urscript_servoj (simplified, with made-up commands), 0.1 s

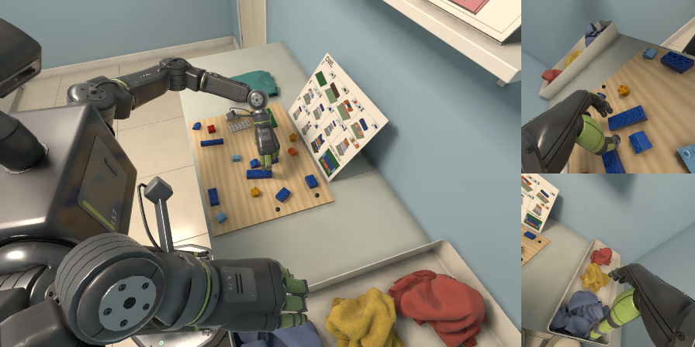R joints 3 124 27 128 -74 64 -127, 370 -262 414, 0 0 -100, 100 0 0, 96, tips 15 -12 123, 21 106 124, 4 106 125, -13 107 122, -28 104 102. L joints 59 57 -73 85 112 -63 -72, 465 256 72, 0 -2 -100, -8 100 -2, 43, tips 15 -17 124, 23 -75 125, 6 -76 125, -10 -40 66, -21 -39 60. Torso joints 437. Base. Camera 377 -349 820, 7 59 -80, 99 -16 -3
right: servoj([0.0489, 2.1709, 0.4696, 2.2402, -1.2912, 1.1134, -2.2246])
right: rq_move(0)
right: set_thumb([0.015, -0.012, 0.123])
right: set_index([0.021, 0.106, 0.124])
right: set_middle([0.004, 0.106, 0.125])
right: set_ring([-0.013, 0.107, 0.122])
right: set_little([-0.028, 0.104, 0.102])
left: servoj([1.0384, 1.0015, -1.2787, 1.4798, 1.9471, -1.0921, -1.2501])
left: rq_move(140)
left: set_thumb([0.015, -0.017, 0.124])
left: set_index([0.023, -0.075, 0.125])
left: set_middle([0.006, -0.076, 0.125])
left: set_ring([-0.010, -0.040, 0.066])
left: set_little([-0.021, -0.039, 0.060])
set_torso([0.437])
set_base([0.000, 0.000, 0.0000])

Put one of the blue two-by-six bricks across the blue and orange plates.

left: servoj([1.0432, 0.9414, -1.2858, 1.4420, 1.9368, -1.1629, -1.3438])
left: set_thumb([0.015, -0.018, 0.124])
left: set_index([0.024, -0.075, 0.125])
left: set_middle([0.006, -0.075, 0.125])
set_base([0.000, 0.000, -0.0001])
